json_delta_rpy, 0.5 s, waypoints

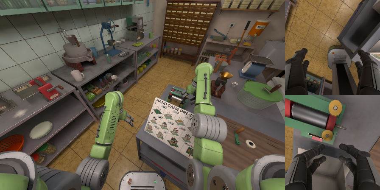R 573 -331 172, 1 0 -100, -22 -98 0, 36, tips 19 -27 147, 18 26 147, -18 26 146, -18 -26 146. L 435 148 88, 0 0 -100, 0 -100 0, 126, tips 18 74 147, 18 -74 147, -18 -74 147, -18 74 147. Base. Camera 114 0 708, 69 1 -72, 1 -100 0

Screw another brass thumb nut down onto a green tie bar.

{"right": {"position": {"x": 0.3, "y": 0.0, "z": 0.5}, "rotation": {"roll": 0.0, "pitch": 0.0, "yaw": 0.7}, "grip": 0.23, "thumb": {"thumb_x": 0.0, "thumb_y": 4.9, "thumb_z": 0.0}, "index": {"index_x": 0.0, "index_y": -4.0, "index_z": 0.0}, "middle": {"middle_x": 0.0, "middle_y": -3.5, "middle_z": 0.0}, "ring": {"ring_x": 0.0, "ring_y": 3.7, "ring_z": 0.0}}, "left": {"position": {"x": 0.2, "y": -0.1, "z": -0.1}}}
